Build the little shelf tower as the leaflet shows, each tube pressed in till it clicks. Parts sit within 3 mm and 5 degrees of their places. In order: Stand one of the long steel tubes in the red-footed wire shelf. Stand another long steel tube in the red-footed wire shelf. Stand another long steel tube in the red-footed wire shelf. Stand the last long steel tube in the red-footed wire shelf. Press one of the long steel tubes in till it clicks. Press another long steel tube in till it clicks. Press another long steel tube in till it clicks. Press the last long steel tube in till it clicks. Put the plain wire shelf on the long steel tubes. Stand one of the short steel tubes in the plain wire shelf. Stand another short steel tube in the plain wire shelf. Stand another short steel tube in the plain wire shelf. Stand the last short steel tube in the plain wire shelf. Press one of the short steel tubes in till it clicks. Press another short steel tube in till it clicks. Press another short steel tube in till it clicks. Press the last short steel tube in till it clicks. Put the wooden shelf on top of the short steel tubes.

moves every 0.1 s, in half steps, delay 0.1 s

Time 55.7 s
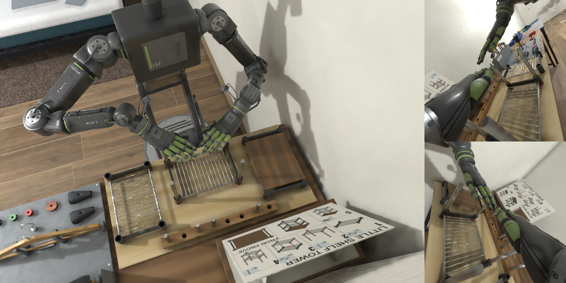C562 R462743367518597485591478465029t556604574i526643596m504653602r482645597l460623585e356710380 L505755381473591469556541572030t556397574i527356597m504347602r482355597l460377585e550756476

R503478495502498512500e523486482 L490494443511476494500
L493494459508482497500
L494496479502490498500
hold
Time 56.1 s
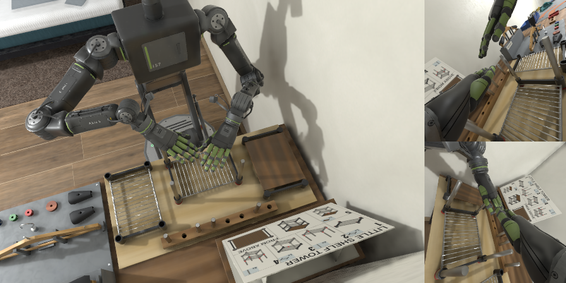C562 R463738365508599487593488466029t556604574i526643596m504653602r482645597l460623585e361705376 L503754367482595474542531585030t556397574i527356597m504347602r482355597l460377585e544756460

hold
L503498504
R500498502
hold
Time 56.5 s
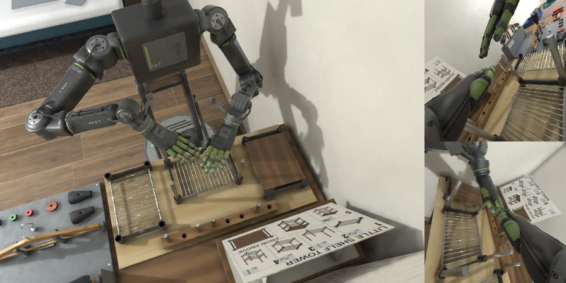C562 R463738365508599487593488466029t556604574i526643596m504653602r482645597l460623585e361705376 L503754367483595473542532585030t556397574i527356597m504347602r482355597l460377585e544756460

Rt503498501i500498502m500499501
Rt518481512i496491511m499481514r500491508l500499501
Rt521452530i492477520m499428521r502450523l503479515
Rt500424544i490470522m501398490r506408504l512437514
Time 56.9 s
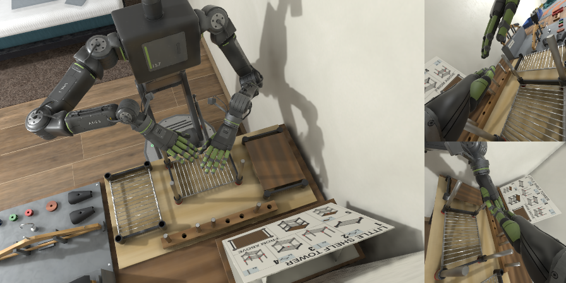C562 R463738365508599487593488466030t571588585i523635606m503629619r483631609l460619590e361705376 L503754367483595473542532585030t556397574i527356597m504347602r482355597l460377585e544756460

Rt458409540i493470517m503414461r507408464l518420484
Rt442426522m502459456r505445447l513441462
Rt453455505m501491477l510477461
Rt476480497m501498493l505498481
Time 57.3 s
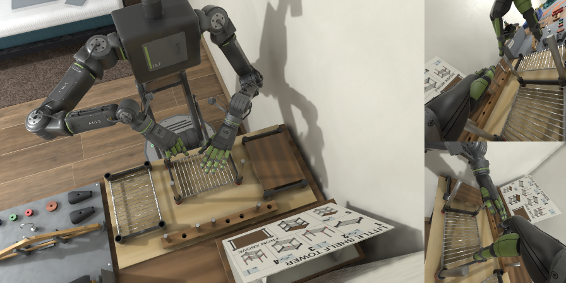C562 R463738365508599487593488466063t524495625i516602625m506544580r490540570l477540566e361705376 L503754367483595473542532585030t556397574i527356597m504347602r482355597l460377585e544756460

Rm500499495r501500496
Rm500500496l501500497 Lt502501502i499502502m500501501
Rt499499500r500500499 Lt518518512i496510510m499518514r500509508l500501501
Lt521547530i492523519m499571521r502545523l501517513
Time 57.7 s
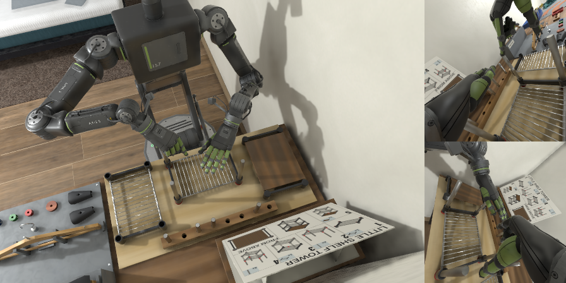C562 R463738365508599487593488466070t516488623i516601625m506544575r490540566l479539560e361705376 L503754367483595473542532585030t561400577i526359600m504351606r483356599l460378586e544756460

Lt500576544i490530521m501602490r505590506l510560515
Lt458591540i493528517m503586461r507591467l518580485
Lt442573522m502542456r506559450l515562463
Lt457544505l512525460
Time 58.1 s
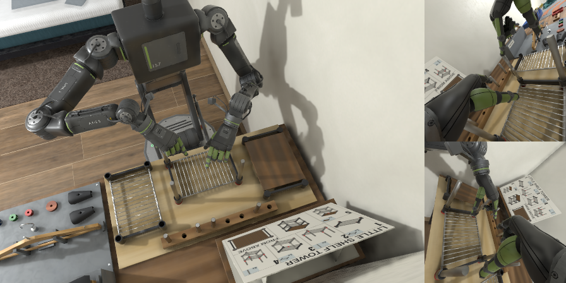C562 R463738365508599487593488466070t516488623i516601625m506544575r490540566l479539559e361705376 L503754367483595473542532585054t539492626i516391623m506455585r489457583l474459580e544756460

Lt479521497i499503501m501502493
Lt491508497m500500494r500501494l502500494
Lt494503499r500500496l501500498 B499496496
Lm500500497 B495486485
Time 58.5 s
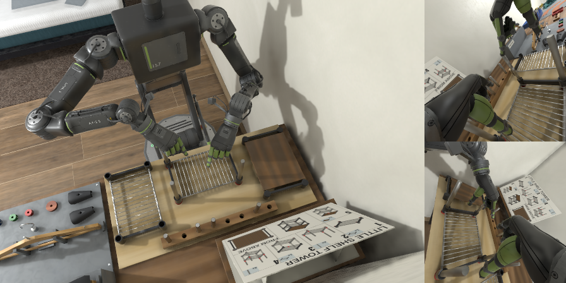C562 R463738365508599487593488466070t516488623i516601625m506544575r490540566l479539559e361705376 L503754367483595473542532585071t517512623i515395624m506456576r490460569l479461561e544756460

B490473471
Lr500500499 B485461458
B483454452
B482452450
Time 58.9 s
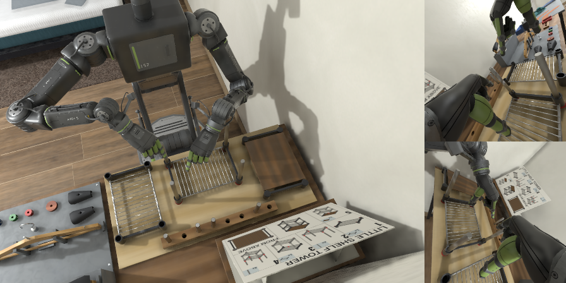C562 R433738364507599486588488455070t516488623i516601625m506544575r490540566l479539559e332705388 L473754361479595476552532579071t515512623i515396624m506457574r490460566l479461560e524756448

B484458456
B488467465
L514500501500500502500 B494481479
hold
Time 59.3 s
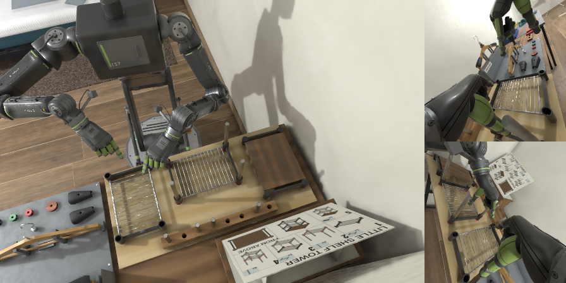C562 R403738366506599485583487446070t516488623i516601625m506544575r490540566l479539559e309705399 L443753359478595478560531573071t515512623i515396624m506457574r490460566l479461560e506756440

hold
hold
hold
hold
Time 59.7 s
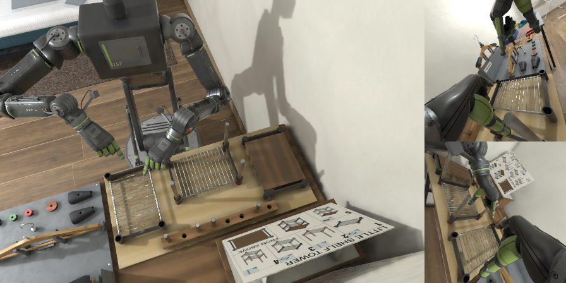C562 R407738365505599485583488446070t516488623i516601625m506544575r490540566l479539559e309705399 L446754358477595478560532574071t515512623i515396624m506457574r490460566l479461560e506756440

hold
hold
hold
hold
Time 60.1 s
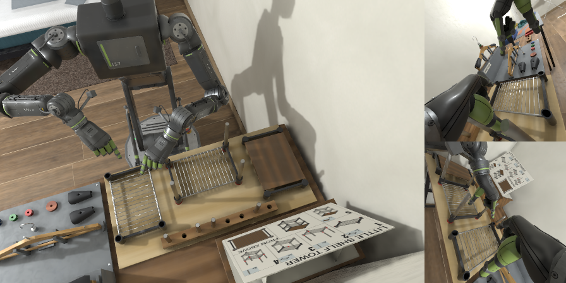C562 R405738365505599485583487446070t516488623i516601625m506544575r490540566l479539559e308705399 L444754358477595478560531573071t515512623i515396624m506457574r490460566l479461560e505756440

hold
hold
Re498474498
Re494456499
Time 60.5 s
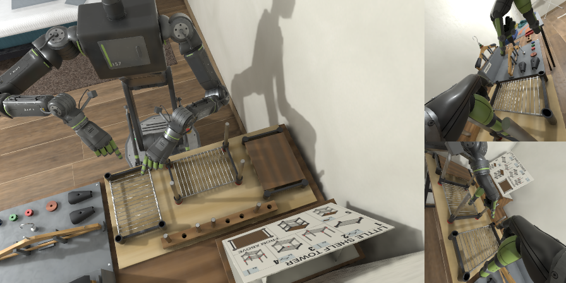C562 R405738365505599485583488446070t516488623i516601625m506544575r490540566l479539559e308703399 L445754358477595478560531573071t515512623i515396624m506457574r490460566l479461560e506756440

Re492458501
Re496458501 Le498498502
Re498456500 Le498502500
Re502460500
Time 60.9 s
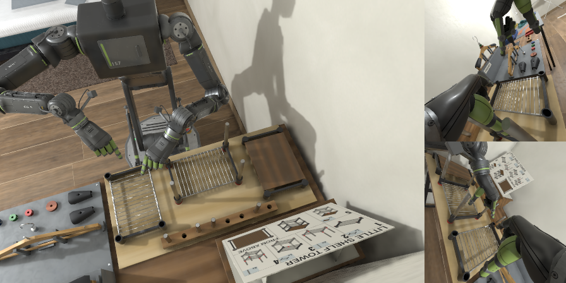C562 R405738365505599485583488446070t516488623i516601625m506544575r490540566l479539559e307693399 L445754358477595478560531573071t515512623i515396624m506457574r490460566l479461560e505756440

Re504458499
Re504468499
R500498502
hold
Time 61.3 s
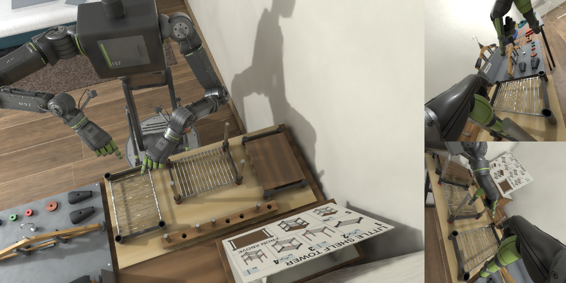C562 R405738365505599485583487446070t516488623i516601625m506544575r490540566l479539559e307687399 L445754358477595478560532573071t515512623i515396624m506457574r490460566l479461560e505756440

hold
R502498498t499503501i499500500 Lt500499500i500501500
R502504477499496504500t499514501i499489500 Lt500489501i500512501
R504512453499494506500 Lt500488501i500512501
R507522426499492508500t500512500i500490499 Lt500485501i500510500
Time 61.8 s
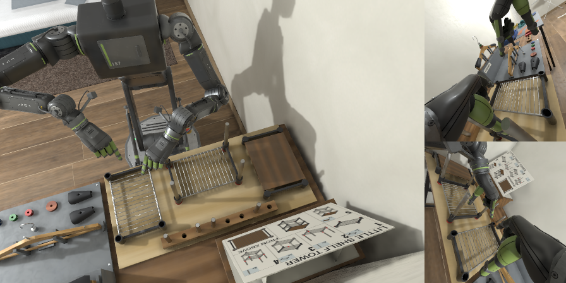C562 R405739362503599485584489447058t515496625i515594626m506544575r490540566l479539559e309687397 L445754358477595478560532573061t515506624i515404626m506457574r490460566l479461560e505756440

R510528411498492511500t500510500i500491500e542498464 Lt500487500i500509499
R511532404498494513500t500506500i500495500e550498461 Lt500498500i500501500
R511532404496498513500t500506500i500494500e556506460 Lt500494500i500507500m500500499r500500499l500500499
R512536408496502511500t500504500e558514461 Lt500495500m500499500r500499500
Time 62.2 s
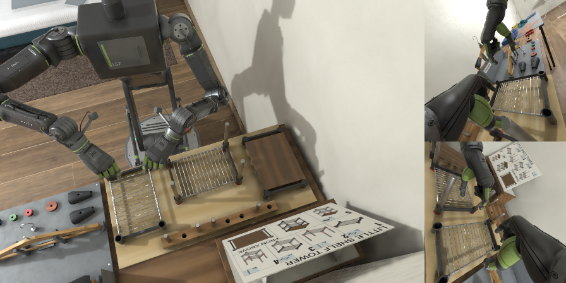C562 R407745344497599484587495451042t515507624i515585626m506544575r490540566l479539559e317687391 L445754358477595478560531573044t515493624i515413625m506457574r490460566l479461560e505757440

R512542410497508509500t500505500i500496500m500500499e562520462 Lt500493500i500507500m500500499r500500499
R516546410497512509500t500502500i500499500e573522463 Lt501488499i501511499m500500497r500500497l500500498
R519550411497516509500t501505500i501494500 L498496502500498500500t500499500i500503500m500501500r499500500l500500501
R519552415496520509500t501500500i500501500 L493486495502492498500i500498500m500500501r500500501l500500501
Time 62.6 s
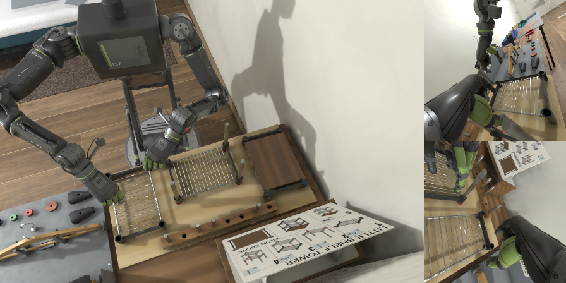C562 R410754323489598484585501447036t515511624i515581625m506544574r490540566l479539559e332691383 L445754358477595478560532573034t515487624i515420625m506456573r490460565l479461559e505757440

R518552418496522509500t500499500i500502500 L483476485505484493500
R513564425497520507500 L474470478508476490500
R505570436497518505500 L469468475510472490500
R497564460 L467466477510470488500
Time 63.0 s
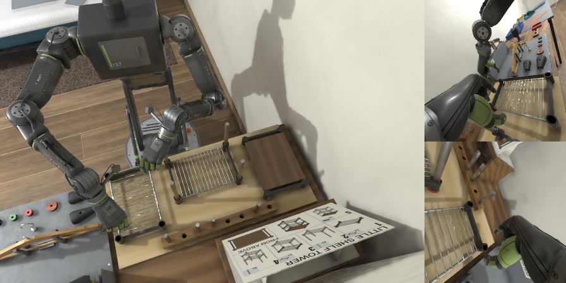C562 R414767305480597485576506435036t515512624i515582625m506544574r490540566l479539559e351699378 L442750355484597480552526581036t515488624i515418625m506456574r490460566l478461560e500755432

R493550481498504500500e539534501 L466468482510470486500e458458438
R493528495498502500500 L465474486510470486500e469448441
L466482492510470486500e472450444
L466502512512472486500e476458456
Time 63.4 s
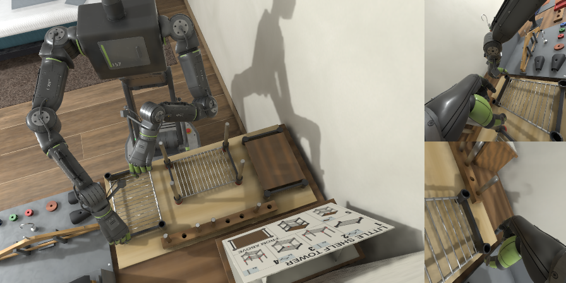C562 R413779299478596485573506432037t515511624i515582625m506544574r490540566l479539559e359706378 L435744350497599486534514593036t515488624i515418625m506456574r490460566l478461560e491746419

L465522531512474486500e484466468
L473546552508486488500e512478488
L483564566505498493500e537490503
L493572574506504497500e545494510
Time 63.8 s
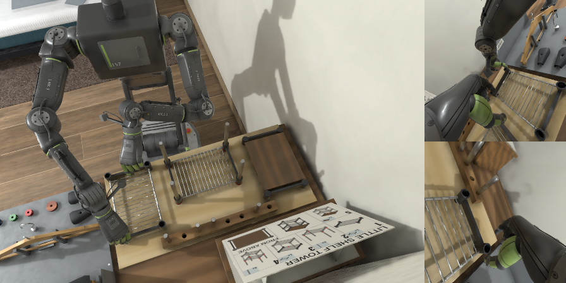C562 R412779299478596485573506432037t515511624i515582625m506544574r490540566l479539559e359706378 L428751358510599494518504598036t515488624i515418625m506456574r490460566l478461560e492739412

L495572572506504497500e532512521
L497578563504504497500e520532533
L499580549502504498500
L501572530502502500500
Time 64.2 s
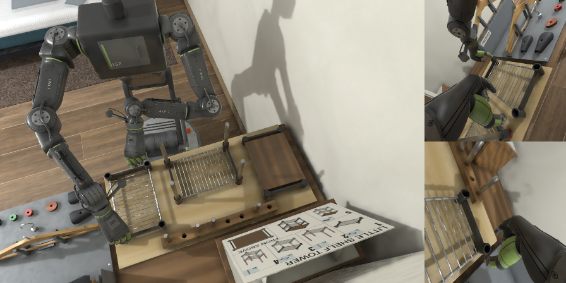C562 R413779299478596485573506432037t515511624i515582625m506544574r490540566l479539559e359707378 L427769372513599496521501598036t515488624i515418625m506456574r490460566l478461560e497744419

L504552511
L505528503
L502506502500502500500
hold
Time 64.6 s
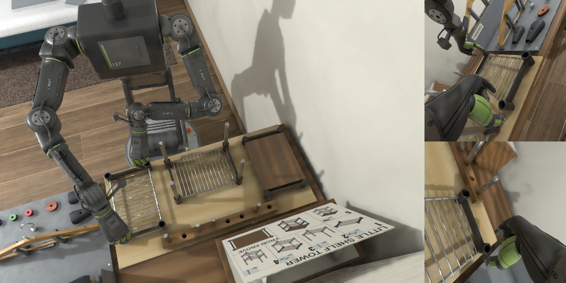C562 R413779299478596485573506432037t515511624i515582625m506544574r490540566l479539559e359707378 L427778374513599497521500598036t515488624i515418625m506456574r490460566l478461560e498747422

hold
hold
hold
R501496504
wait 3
R492510501t500512500i500488500 L504510501t500488500i500512500
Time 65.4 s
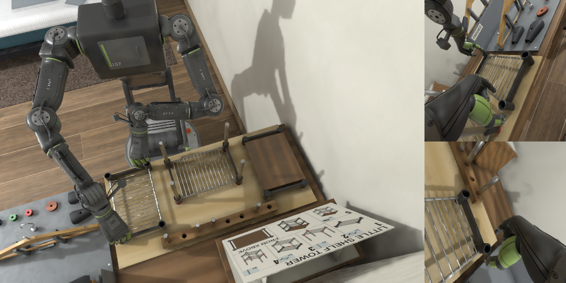C562 R413779299478596485573506432037t515511624i515582625m506544574r490540566l479539559e359706378 L427778374513599497522500598036t515488624i515418625m506456574r490460566l478461560e498747422

R486524499 L508524499500498500500
R487536498t500512500i500488500 L508534499t500488500i500512500
R489536496t500510500i500488500m500500501 L506536499t500489500i500512500
R491534497t500510500i500495500 L506534501t500491500i500505500
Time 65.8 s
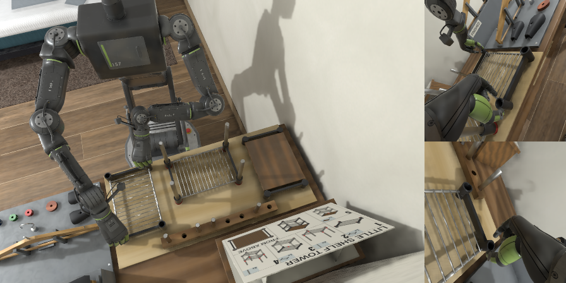C562 R410786298478596485573506432017t515524625i515568626m506544574r490540566l479539559e361712379 L429785374513599497521500598016t515475625i515432626m506456574r490460566l478461560e500749425

R494526499t500503500i500494500 L504526501t500496500i500506500
R496514501t500503499i501495499 L503516504t500497499i501506499
Rt501511496i502486496m500500497r500500498l500500498 L502506502t501489497i502515496m500500498r500499498l500500498
Rt501519494i503479493r500500497l501500497 Lt501481493i503522492m500500497r500500497l501500497
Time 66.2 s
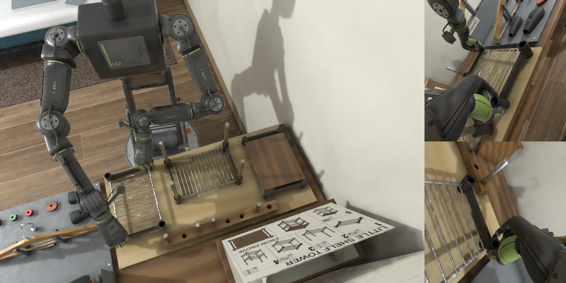C562 R409790297478596485573506432014t515526625i515566626m506544574r490540565l479539559e363715380 L429789373513599497521500598013t515472625i515433626m506456574r490460566l478461559e500750427

Rt502521493i503479492m500500497 Lt502479493i504524491m500500497
Rt502522493i504479492m500500497r500500497l501501497 Lt502478493m500500497r500500497l501499497
Rm500500497r500500497 Li504523492m500500497r500500497
Rt502519495i503483495m500500497l500500498 Lt501478493m500500497l500500498
Rt501516496i501484496m500500497r500500497l500500498 Lm500500497r500500497l500500498
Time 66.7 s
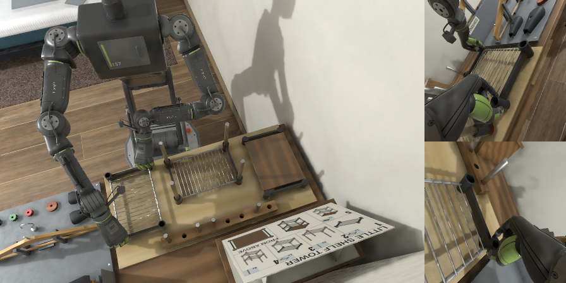C562 R409790297478596485573506432013t516526624i516564625m506544570r490540561l479540555e363715380 L430789373513599497521500598012t516472624i517435625m506456570r490460562l479460556e500750427

Rt501519495i502482494m500500497l500500498
Rt501521494i502480493m500500497r500501497l500501498 Lm500500497r500499497l500499498
Rt501522493i503479492m500500497l500501498
Rm500500497r500501498 Lm500500497r500499498l500499498
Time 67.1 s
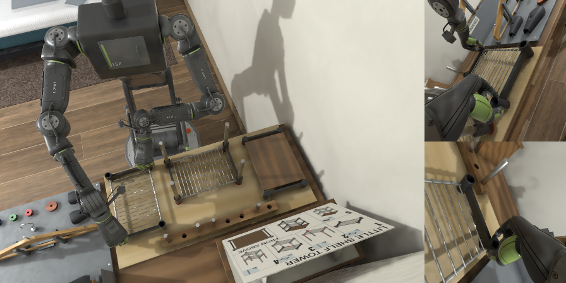C562 R409790297478596485573506432013t516526624i515564625m506544566r490541558l478540553e363715380 L430789373513599497521500598012t516472624i516435625m506456566r490459558l479459553e500750427

R500496502m500501498r500501499 L500496502
R501478504 L500478502e502488489
R499456504t502519495i503483495m500501499r500501499l500501499 L500456502t502478493m500499499r499499499l500499499e503482481
R498436502500502500500t501517496i502485496 L500438500
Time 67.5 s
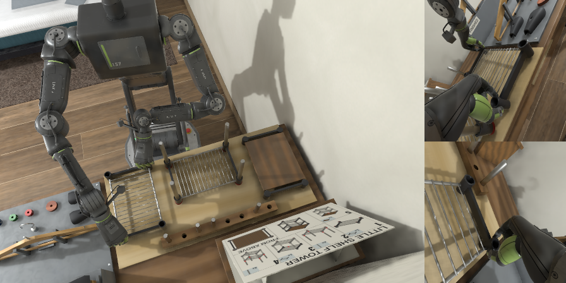C562 R409786297478596485573506432013t515526624i515564625m506545563r490542557l478541552e360712379 L430785373513599497521500598012t516472624i516435626m506456564r490459557l478459551e501748425

R496424501t500510498i501491498r499501499 L500428498500502500500
R493412497498504500500t501512497i502488496r499501499 L503416493500504500500
R493410495500504500500t501514496i502485495e487450496 L504412489500506500500
R490408492500504500500t501517495i503484494e495448495 L504410487500506500500
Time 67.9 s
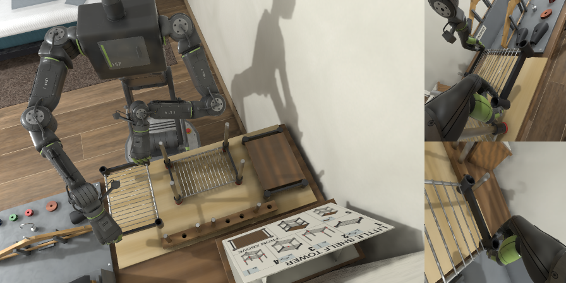C562 R407769296478596485571506430014t515526624i515565625m506545563r490543556l478542551e355702377 L430768372513599497523500597012t516472624i516435626m506455563r490458556l478458551e500743419

R491406494500506500500t501519495i503482494 L506408487500506498500
R489408496500508500500t501521494i503480493 L512408488500508498500
R490410502500512500500t502522494i504479493 L520410488500512500500
R490414514500520500500t502522493 L543416488500520500500e541450489
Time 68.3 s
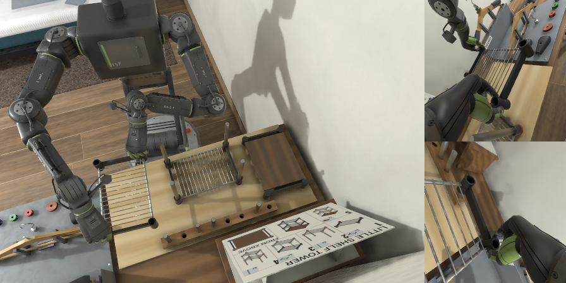C562 R405749294477596486566505425013t515526624i515564625m506545563r490543556l478542551e353691377 L433748369513599496530500595012t516473624i516435625m506455563r490458556l478458551e501733412

R492422526500528500500 L563424489500528500500
R497438537502532502500 L576440490500532500500
R500452545502534502500e495458507 L580456492500534500500i502521493r500499499
R503468548500536500500t502519494i502477491e499460506 L579470490500536500500
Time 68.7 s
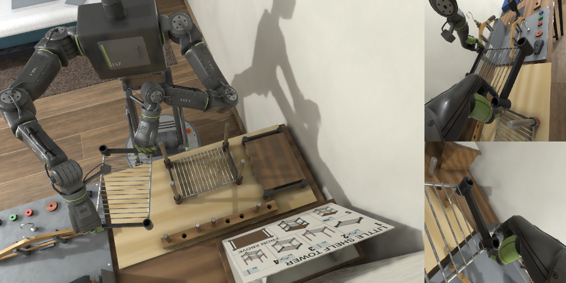C562 R403735301474596493547506412012t515528624i517566626m506545563r490543556l478542551e349681379 L448735367512599494551499586013t516473625i516436625m506455563r490458556l478458551e515725416

R503476552500536500500 L577476486500536500500
R506482556500534500500 L574482485500534500500
R508488557502534500500 L572488485500534500500
R511492561502536500500 L572492483500534500500
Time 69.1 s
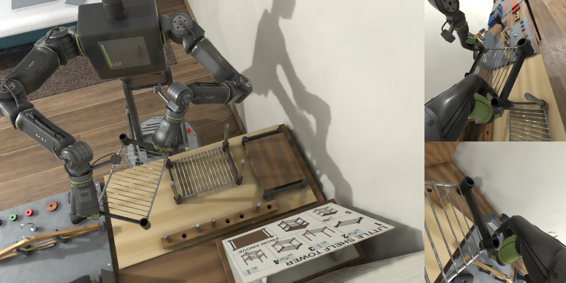C562 R404731312474596499521505402013t515528624i517566626m506545563r490543556l478542551e348674381 L465730364509599491572500569013t515474625i515436625m506455563r490457556l478458551e527721426

R516494564502534502500 L568496484500534500500
R518494568502534502500e525480502 L566498480500536500500
R520496567500534500500e529480501 L563498478500534500500
R525498569500534500500 L559500479500534500500
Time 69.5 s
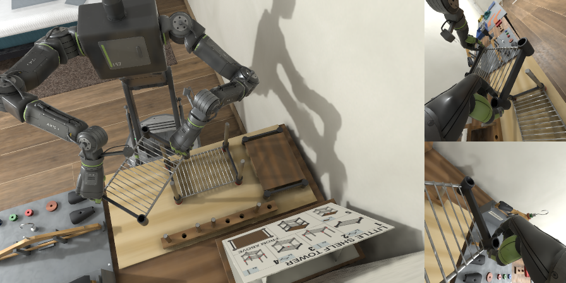C562 R406730324474596505498505400013t515528624i517565626m506545563r490543556l478542551e350671381 L478730360506599489586500550013t515474625i515436625m506455563r490457556l478458551e531720430

R527500570502536500500 L555500478500534500500
R529500572502536500500 L553500476500534498500
R532498574502534500500 L550500475502536498500
R533498571502532500500t503520494i502477492 L544500476502534498500
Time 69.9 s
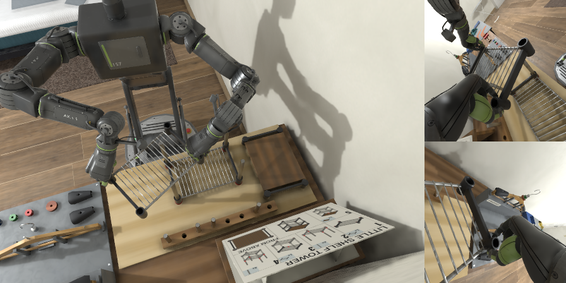C562 R412731339476596512471505404013t515527624i517565626m506545563r490543556l478542551e357668381 L491729356503599487597500526013t515473625i515436625m506455563r490457556l478458551e531717428

R535498569502532500500e551498499 L540500476500532500500
R531498557502528500500e547496502 L531500480500528500500
R524498542502520500500 L520502486502520498500
R512498524502510500500 L507502495502510498500
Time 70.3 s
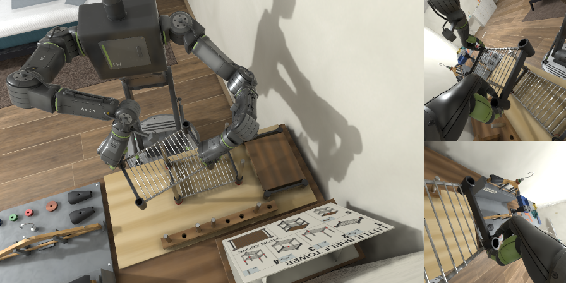C562 R420730353480596517450505414013t516527624i515565626m506545563r490543556l478542551e367667382 L500729350499599487600501502013t515473625i515436625m506455563r490457556l478458551e527712421

L500500500
R499498504
hold
hold
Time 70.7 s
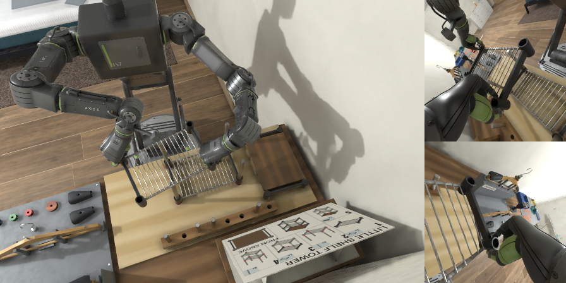C562 R420730354480596518449506414013t516527624i515565626m506545563r490543556l478542551e368667382 L500729350500599487600500500013t515473625i515436625m506455563r490457556l478458551e526712420

B498505497
B495515491
B491527485
B489536481
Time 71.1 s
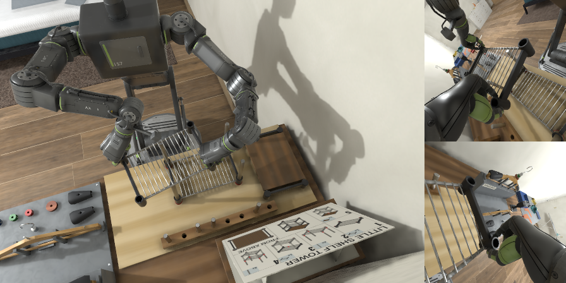C562 R421731357481596519447506416013t516527624i515565626m506545563r490543556l478542551e371667386 L501729350500599488600500498013t515473625i515436625m506455563r490457556l478458551e531712421

L510498508 B486544477
R507496503 B484550474
B484553471
B484554470
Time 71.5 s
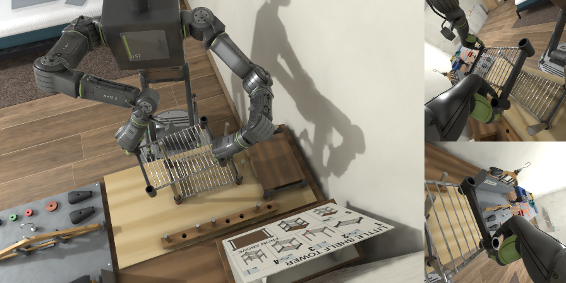C562 R434730367482596520440506420013t516527624i515565626m506545563r490543556l478542551e385667399 L513729355498599487600500490013t515473625i515436625m506455563r490457556l478458551e546712422

B484553471
B485549473
B486544476
B488537480
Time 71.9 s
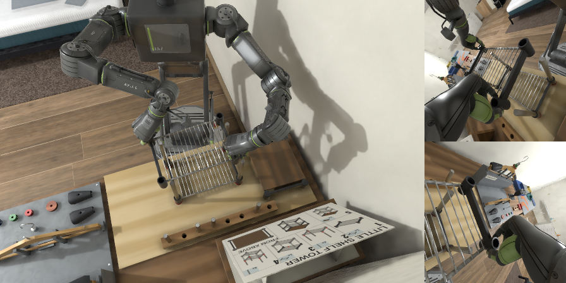C562 R446730375484596522434506425013t516527624i515565626m506545563r490543556l478542551e399667412 L523730357497599488598501482013t515473625i515436625m506455563r490457556l478458551e562712421

B491528485
B495517491
B498506497
hold
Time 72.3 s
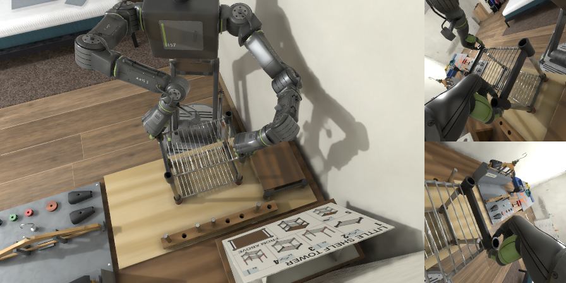C562 R451730379484596522431505427013t516527624i515565626m506545563r490543556l478542551e404667417 L528730357497599488598501479013t515473625i515436625m506455563r490457556l478458551e567712420

hold
Rt501519494
hold
hold
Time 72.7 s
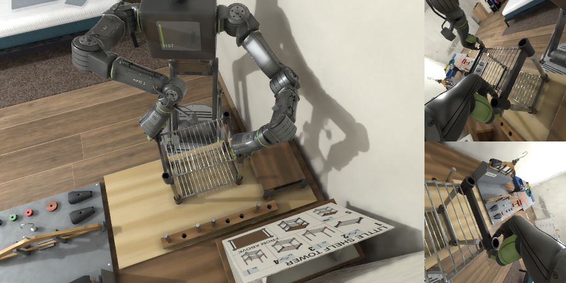C562 R449731378485596522431506427013t516527624i515565626m506545563r490543556l478542551e404667417 L526730357497599488598500479013t515473625i515436625m506455563r490457556l478458551e567712420

hold
hold
hold
R498508498494496501500 L499504506494496501500
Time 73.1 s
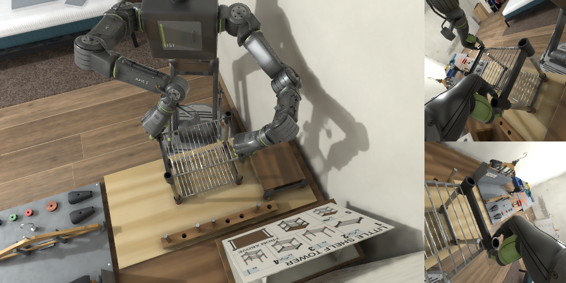C562 R450730378484596522431506427013t515527624i515565626m506545563r490543556l478542551e405667417 L527730357497599488598500479013t515473625i515436625m506455563r490457556l478458551e568712420

R501518494488494502500 L504512511488494502500
R501518496 L506516511
R500514500496498499500 L501512506496498501500
R498514500 L496512503
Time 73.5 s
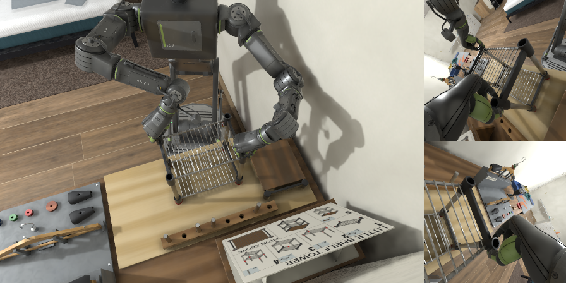C562 R450735377483597516434501425013t515527624i515565626m506545563r490543556l478542551e405669416 L528733358496598482598500482013t515473625i515436625m506455563r490457556l478458551e572715424

R496512501 L494510503
L496504503
hold
R499498504 L497500505
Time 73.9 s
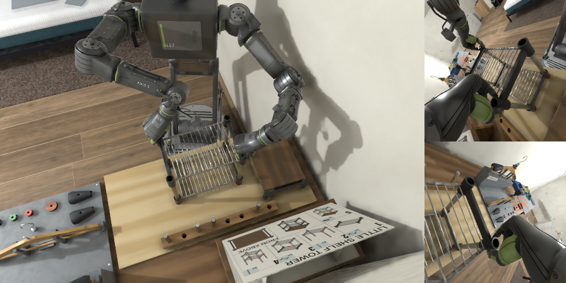C562 R450737377484597516434501425013t515527624i515565626m506545563r490543556l478542551e405670416 L528735358497598482598500482013t515474625i515436625m506455563r490457556l478458551e572716425

hold
R498500502t501515496i503482494 L497500505t502482495i502515495
R498510502t500505499i501494499 L497510505t501494499i501505499
R499520504t500499500i500501500 L497520505t500501500i500499500
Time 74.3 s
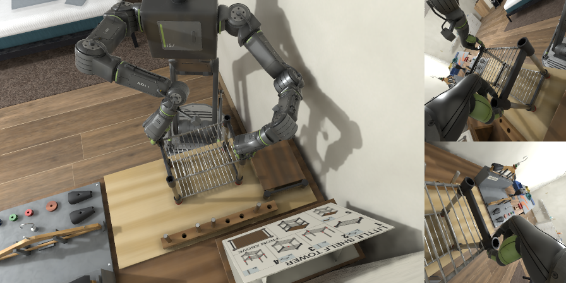C562 R450738377484597516434501425013t515527624i515566626m506545563r490543556l478542551e405671415 L528736358497598482598500482014t514474625i515436625m506455563r490457556l478458551e572717425

R499516504t500497500i500503500 L497516505t501503500i500497500
R498500502t500495500i500505500 L496500503t500504500i500495500
R498472498t500487500i500513499m500499505r500499504l501498504 L499472504500498500500t500512499i500485499m500502503r500502504l501502503
R499452496495502497500t500490500i500511499m500499506r500499503l500499503 L499448504502494500500t500510500i500488500m500501508r500501504l500501503
